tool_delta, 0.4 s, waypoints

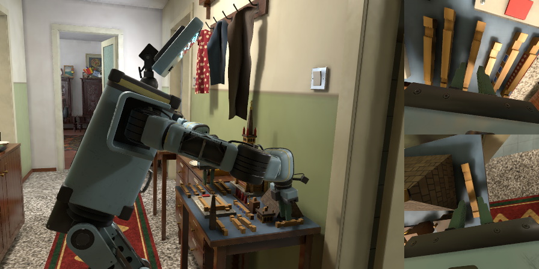R 333 474 1085, 17 98 7, 33 1 -94, 25. L 46 473 1459, 0 100 0, -96 0 -29, 25. Base. Camera 517, 0 16 99, 100 -3 0

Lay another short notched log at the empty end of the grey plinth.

R496503526499499500500 L500500500
